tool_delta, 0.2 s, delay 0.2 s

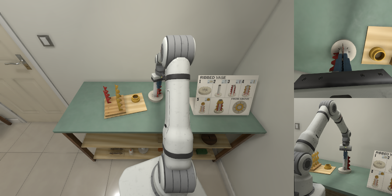R 90 573 683, 0 100 1, -93 0 -36, 2. Camera 1525, 0 71 70, 100 0 0

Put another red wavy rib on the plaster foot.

R500500508500500500498
